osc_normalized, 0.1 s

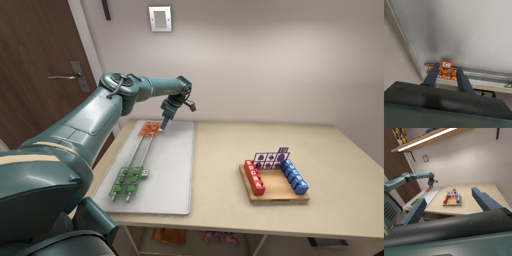R 282 -301 342, 64 76 -7, 77 -64 1, 110. L 551 524 61, -19 39 -90, -90 -44 0, 41. Base. Head 35 35. Camera 101 51 483, 67 47 -57, 58 -82 0

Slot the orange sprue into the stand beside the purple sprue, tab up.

[0.000, 0.000, 0.000, 0.000, 0.000, 0.000, -1.00, -0.008, 0.033, -0.057, 0.001, 0.000, 0.014, 0.25, 0.000, 0.000, 0.000, 0.000, 0.000]
